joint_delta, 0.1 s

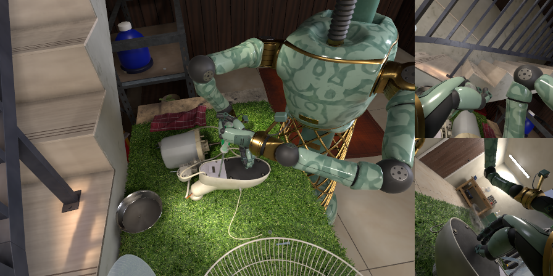R joints 104 18 -13 132 -71 83 -36, 284 -111 101, 36 35 -86, 37 79 48, 7, tips 11 30 104, 18 50 105, 4 50 105. L joints 64 16 99 97 -44 -10 15, 314 -174 293, -57 -82 -4, -82 57 -7, 0, tips 30 -57 88, 16 -32 54, 5 -32 51. Torso joints 472. Camera 730 144 740, -52 -48 -71, -60 79 -10

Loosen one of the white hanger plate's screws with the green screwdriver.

R492500504489503496503520t499479503i500499500m500500500 L565489356606564861514500t498495497i500497495m500498496 T499
